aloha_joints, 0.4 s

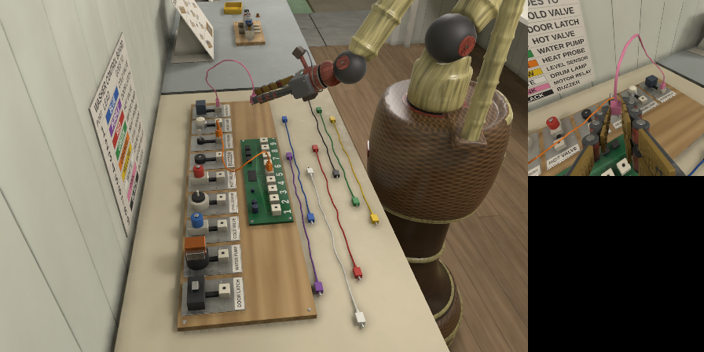R joints -34 -44 90 97 -106 43 -40, 532 114 214, 85 -23 -47, -27 -96 -2, 16. Torso joints 272. Base. Camera 344 1217 807, 13 -78 -62, -99 -15 -1
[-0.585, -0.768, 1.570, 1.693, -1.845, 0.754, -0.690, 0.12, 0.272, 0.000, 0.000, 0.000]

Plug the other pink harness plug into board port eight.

[-0.453, -0.844, 1.691, 1.790, -2.341, 0.562, -0.430, 0.00, 0.272, 0.000, 0.000, 0.000]
